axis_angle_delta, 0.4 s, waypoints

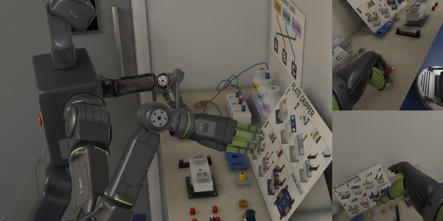R 370 -392 345, 67 51 -54, 63 -77 5, 96, tips 15 -12 123, 21 106 124, 4 106 125, -13 107 122, -28 104 102. L 401 179 -4, -26 -22 -94, -69 73 3, 4, tips 18 -33 106, 18 -60 107, 6 -43 74, -10 -40 66, -22 -39 60. Base. Camera -58 -1398 967, 22 86 -46, 96 -28 -6

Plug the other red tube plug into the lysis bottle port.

right position: 0.0 0.0 0.0; rotation: -0.90 -0.42 0.04 0.1
left position: -0.1 0.1 -0.2; rotation: 0.54 0.84 0.00 0.3; gripper: 0.0; thumb: 0.1 -0.7 -0.4; index: 0.2 0.8 -0.4; middle: 0.0 0.0 -0.3; ring: 0.0 0.0 -0.3; little: 0.1 0.0 -0.3
base: 0.0 0.0 0.0
